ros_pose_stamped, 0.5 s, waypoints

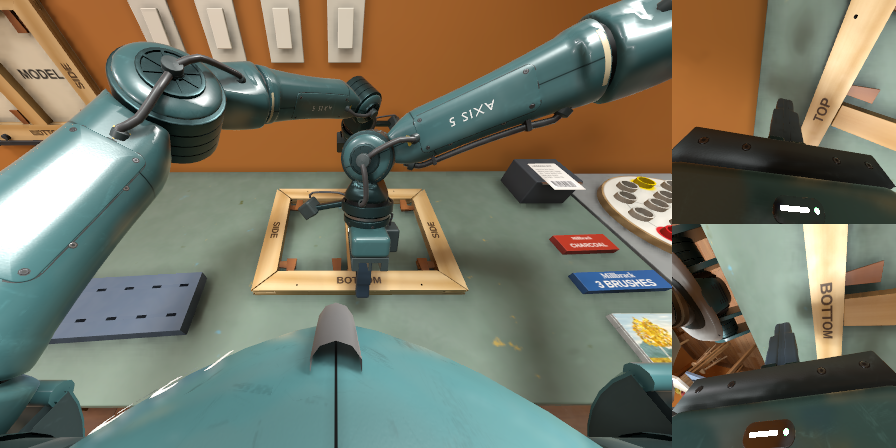R 281 -43 876, -40 0 -92, 92 0 -40, 0. L 638 -49 877, 40 -2 -92, -92 1 -40, 0. Base. Head 0 47. Camera 109 -1 1215, 68 0 -73, 0 -100 0
right_pose: {position: {x: 0.2807, y: -0.0434, z: 0.8760}, orientation: {x: -0.693, y: -0.692, z: 0.143, w: 0.143}}
right_gripper: {position: 0.0000}
left_pose: {position: {x: 0.6381, y: -0.0491, z: 0.8771}, orientation: {x: -0.688, y: 0.696, z: -0.149, w: 0.137}}
left_gripper: {position: 0.0000}
base: {forward: 0.0000, left: 0.0000, turn_left: 0.000}
head: {pan: 0.000, tilt: 0.822}

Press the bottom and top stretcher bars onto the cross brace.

right_pose: {position: {x: 0.2807, y: -0.0437, z: 0.8660}, orientation: {x: -0.693, y: -0.692, z: 0.143, w: 0.142}}
left_pose: {position: {x: 0.6381, y: -0.0483, z: 0.8671}, orientation: {x: -0.688, y: 0.696, z: -0.150, w: 0.136}}
base: {forward: 0.0000, left: -0.0030, turn_left: 0.000}
